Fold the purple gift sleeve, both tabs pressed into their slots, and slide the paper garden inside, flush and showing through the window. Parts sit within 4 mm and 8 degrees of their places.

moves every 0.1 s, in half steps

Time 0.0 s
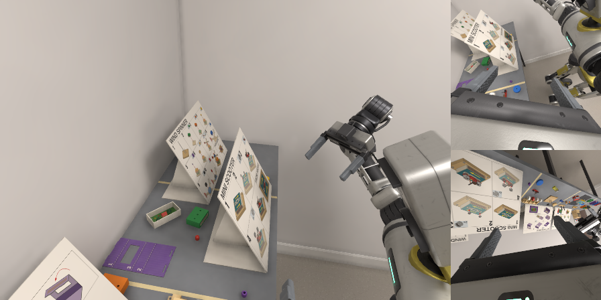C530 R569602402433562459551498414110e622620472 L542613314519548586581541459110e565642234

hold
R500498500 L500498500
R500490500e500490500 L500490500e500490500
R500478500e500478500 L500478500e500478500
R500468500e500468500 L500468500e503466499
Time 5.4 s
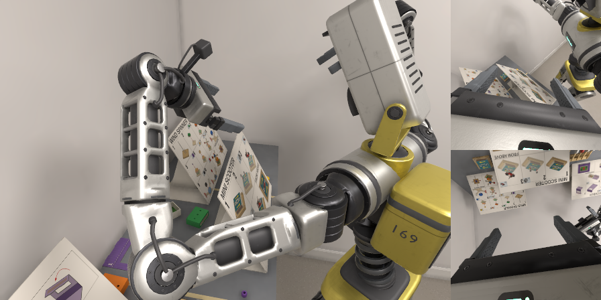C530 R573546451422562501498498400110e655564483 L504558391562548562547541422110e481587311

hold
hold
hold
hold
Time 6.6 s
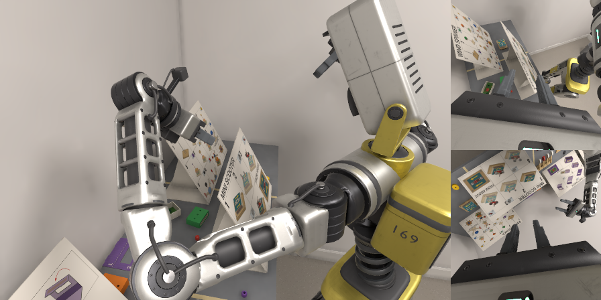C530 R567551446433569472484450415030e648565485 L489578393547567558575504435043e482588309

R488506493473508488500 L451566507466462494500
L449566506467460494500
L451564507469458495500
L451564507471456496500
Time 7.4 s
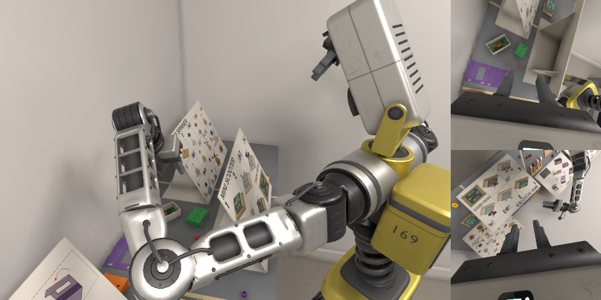C530 R566552445435568466478441422030e647566486 L467606396520588544598479496043e481590312

L449564506478452499500
L450564504480452500500
L452564505483450504500
L452564505485450504500
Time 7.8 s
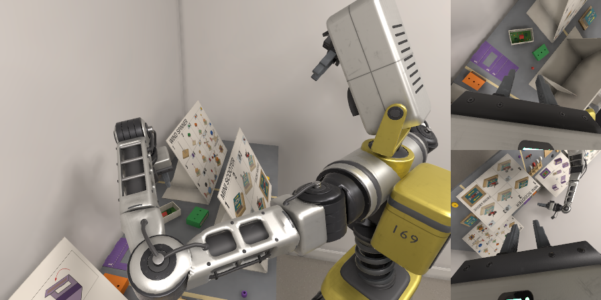C530 R566552445435568466478441422030e647566486 L458619397508593536593480530043e479593314

L452564505485450504500
L452564505487450505500
L456564507490450507500e493510521
L457566503490448509500e494510519
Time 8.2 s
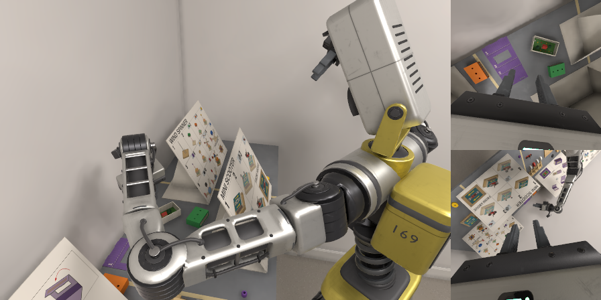C530 R565552445435569466478441422030e647566486 L448633398493596526576488564043e478596319

L460568502492448509500
L462568503495448511500
L468570503497450512500
L471572501497450512500
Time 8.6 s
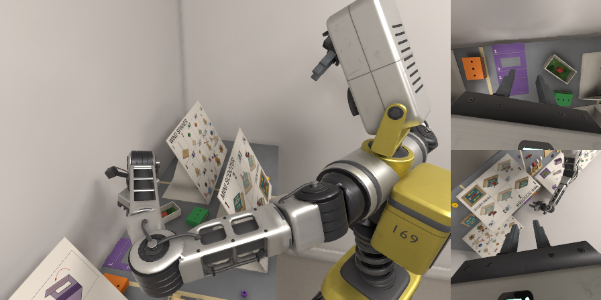C530 R566552445435569466478441422030e647566486 L438649399476596514543497590043e477600323

L477572498499454513500
L483572499499462513500
L489560500501478507500
L496544500501492503500
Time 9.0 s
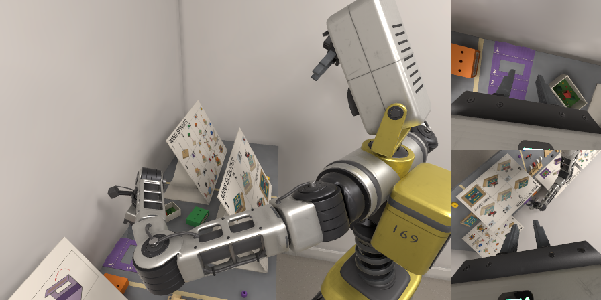C530 R565552445435569466478441422030e647566486 L434664399467594506517500599043e477605328

L498522499
hold
hold
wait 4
L498518504500500500495
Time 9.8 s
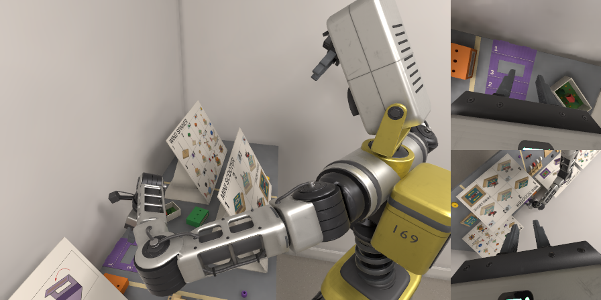C530 R566552445435568466478441422030e647566486 L434667399466594506516500599043e477606328

L497538507
L496548509500502500495
L496544509500502500495
L497530507500500500496
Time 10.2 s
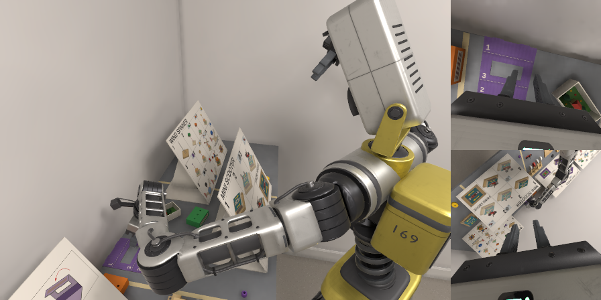C530 R565552445435569466478441422030e647566486 L433676400466594506517500599033e477610331

L501518503
L500510500
L500510500
hold
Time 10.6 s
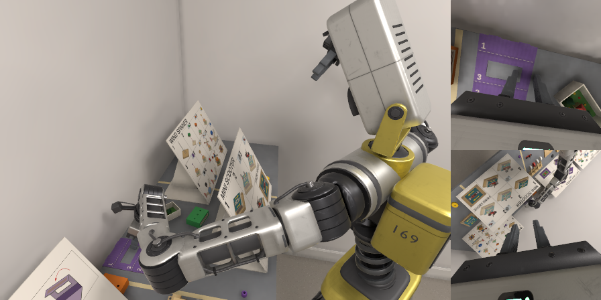C530 R566552445435568466478441422030e647566486 L433678401466594506517500599032e477611332

L500506500
L500506500500500500495
hold
L500506500500500500495
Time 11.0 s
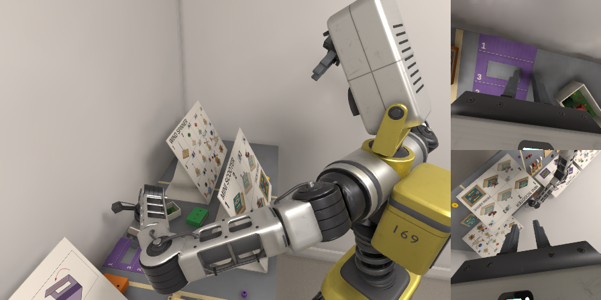C530 R566552445435568466478441422030e647566486 L433678401466594506517500599028e477611332

hold
L500506500501500498495
hold
L500506500500500500495
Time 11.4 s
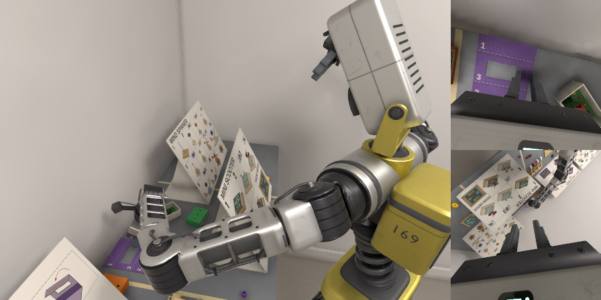C530 R566552445435568466478441422030e647566486 L433678401466594506517500599020e477611332

hold
L500506500500500500495
hold
hold
R489502495480506491500 L503482499
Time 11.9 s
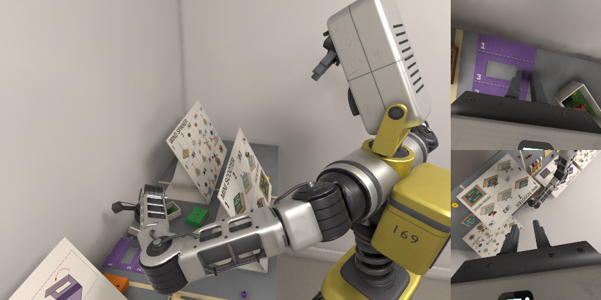C530 R566552445436568466477440423030e647566486 L433678401466594506517500599020e477611332

R482504492460512482500 L507456499
R479504493451514476500 L510420498500500500504
R481502494453514477500 L514400498
R481502494454516475500 L515390496
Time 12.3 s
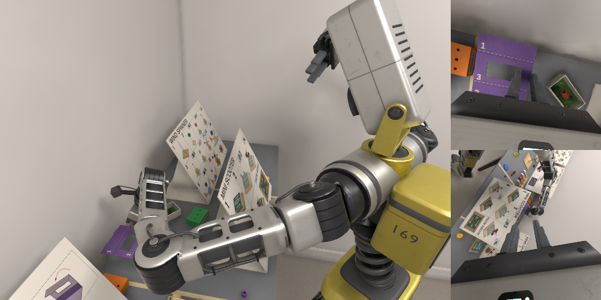C530 R562552444442564451461424447030e643567487 L435664400466594506517500599019e477606328

R477502497454516475500 L515390496e494458489
R477498498456516476500e490504502 L514388498e493462495
R477498503457516474500 L514388498
R479496504457518474500 L516390498503506503500
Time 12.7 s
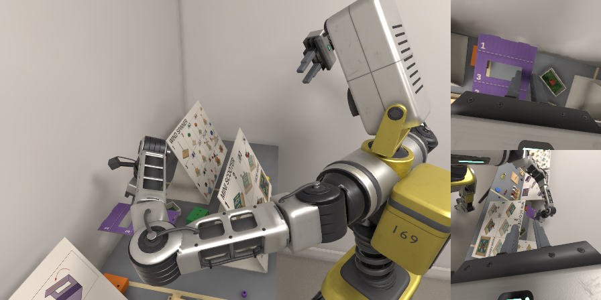C530 R557552443446556437442421479030e640568487 L439640399466594506517500599019e475598327

R475498507457518474500 L513390499508512508500
R474498508457518473500 L513388499510516511500
R474496510457518473500 L513388501512516512500
R472498514457518473500 L513388501513516515500
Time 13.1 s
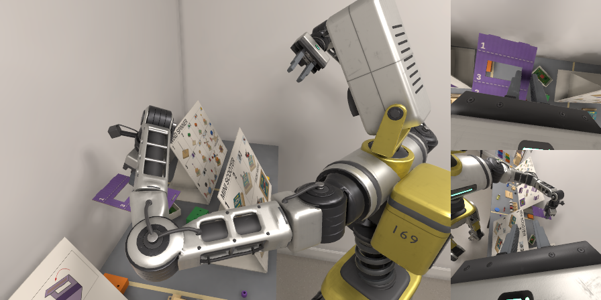C530 R551552445447545428426434512030e638570488 L442615399460590517527494596019e476593324

R472498518457518473500 L513388501513518515500
R471498520457518473500 L515388505512518516500
R469498521457518473500 L522390510512516516500
R470500524458518471500 L532396521512516516500
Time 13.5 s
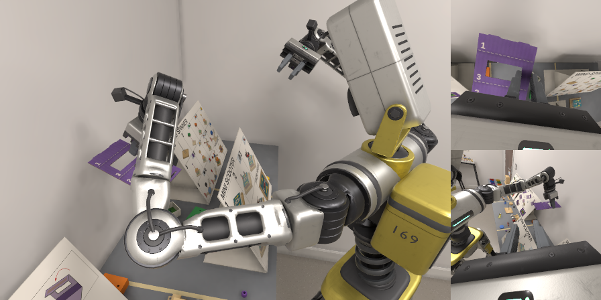C530 R545551449445532423418459541030e636573489 L445591400453583531540489591019e475588325

R470500528458518471500 L545406531512516518500e494470528
R469500530457518473500 L561422546512516518500
R468502532459518473500 L573438558512516518500
R467504536460518472500 L579460568510516517500e495472546
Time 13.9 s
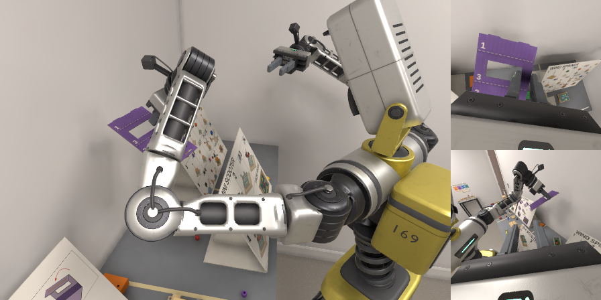C530 R537551457440518422421497561030e634574489 L460572411446571545554488583019e474582333

R468506538458518471500 L582474571512516518500e500468546
R469508541457518473500 L584484572512514518500
R468508543457520473500 L585488575512514518500e501476562
R469510545459518473500 L584490576511514520500e506468562
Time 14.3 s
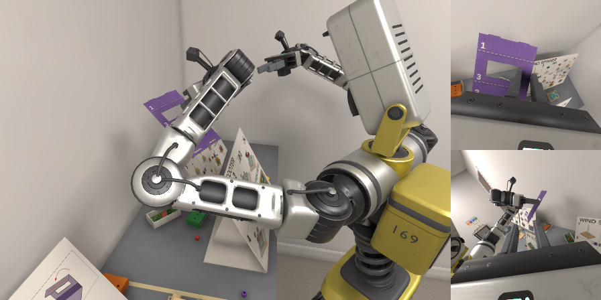C530 R531553464433509426431529566030e632576490 L476569425442561555563490577019e474576345

R468510543460518476500 L585488575511514520500e511466568
R464512532465516480500 L586488573511514520500
R461510520470514483500 L586488573511514520500e524464578
R456508500480510487500 L586488573511512520500e530456572
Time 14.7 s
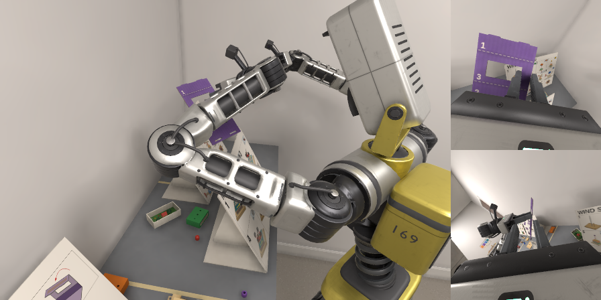C530 R523555472425501434447558561030e630578490 L497566443440545566572495569019e477568361

R451504483486506492500 L583486569511512520500e536460573
R445502471492504494500 L568490558508510517500
R446502468493504495500 L548494541505508513500
R467502477 L523496521
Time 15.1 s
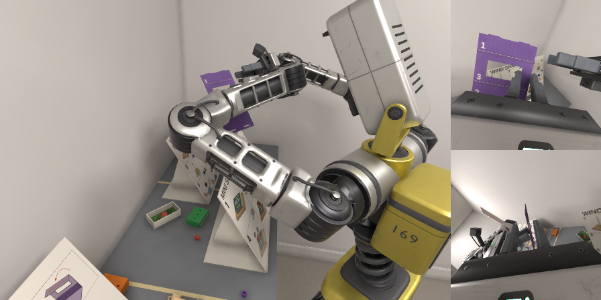C530 R512556466424500435451564559030e622577489 L510565454440535572577500564019e484562375

R489500491 L508498506
hold
R500500500
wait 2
R484500486500500500493
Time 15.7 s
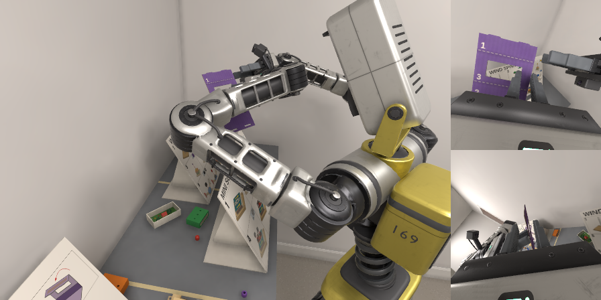C530 R511556465423500436451564559030e621576489 L510564454440535572577500564019e485562376

R467500475
R457502468498500499493 L498500499502500501500
R463502471
R478500481
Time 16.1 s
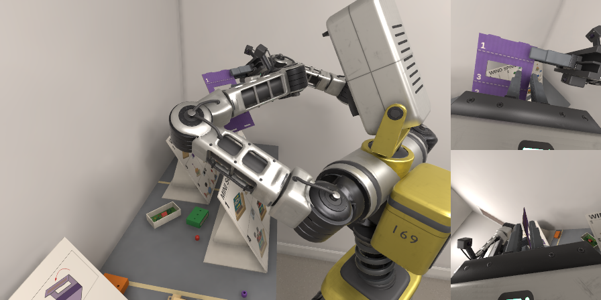C530 R503556459423500436451565558016e615576487 L510564454440534572577500564019e485562375

R493498495500500500494
R500500500
R500500500500500500497
hold
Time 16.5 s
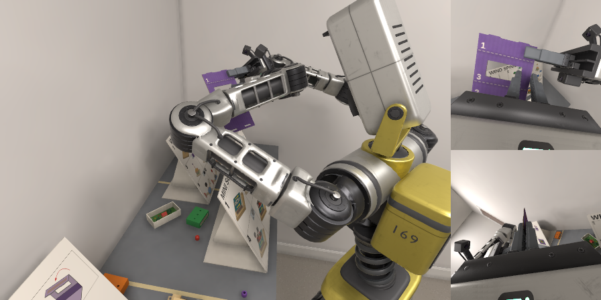C530 R502556458424500436451565558004e614575487 L510564454440534572577500564019e485562375

R500500500500500500497
hold
L500500500500500500520
hold
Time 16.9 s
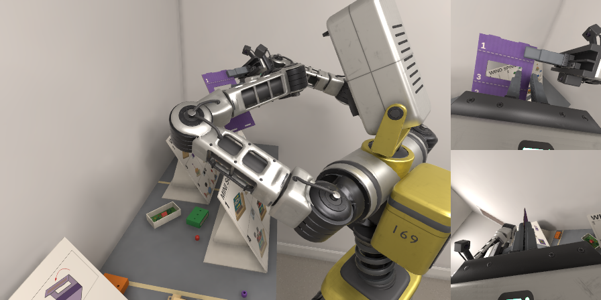C530 R502556458424500436451565558001e614575487 L510564454440534572577500564031e485562375

hold
hold
L503498499
L509490489e506478492
L515482476e509462480
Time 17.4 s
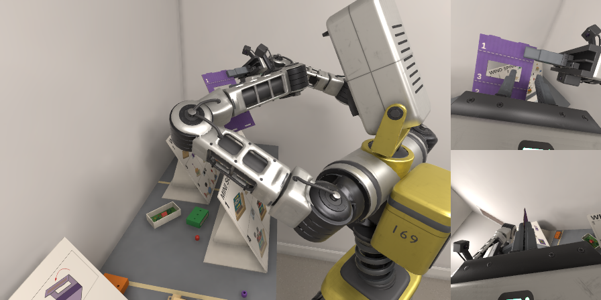C530 R502556458424500436451565558001e614575487 L511564454440534572577500564040e485560375

L509486465e504464467
L498496460501504498500e491486457
L486506461507518490500
L479510463513536481500
